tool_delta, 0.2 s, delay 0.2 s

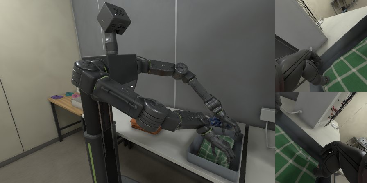R 371 480 527, 10 100 -2, 78 -9 -62, 41, tips 13 12 104, 18 66 105, 3 66 105, -11 66 102, -23 68 92. L 523 480 696, 6 100 -6, -76 9 64, 42, tips 13 -12 105, 18 -66 105, 4 -67 105, -11 -66 102, -23 -68 92. Base. Camera 547, -2 25 97, 100 6 0

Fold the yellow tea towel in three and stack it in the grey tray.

R502505460500500500501t500500500i499500500m500500500r500500500l500500500 L500496461500500500501t500500499i500499500m500500499r500499500l500500500 B500500500
